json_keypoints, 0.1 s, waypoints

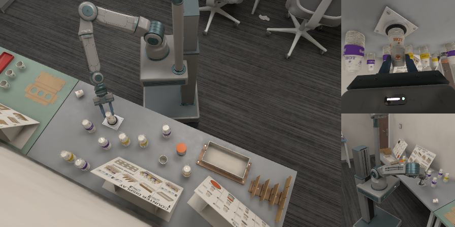R 354 428 102, -19 75 -64, -97 -24 1, 39. Base. Camera -50 1038 1443, 2 -41 -91, -100 3 -4
{"arm": {"points": [376.4, 338.0, 178.6, 382.7, 434.7, 102.0, 325.5, 420.8, 102.4]}, "base": [0.0, 0.0, 0.000]}

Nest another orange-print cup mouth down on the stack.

{"arm": {"points": [376.2, 339.1, 153.4, 382.8, 434.9, 75.7, 325.9, 421.2, 75.9]}, "base": [0.1, 0.0, -0.001]}
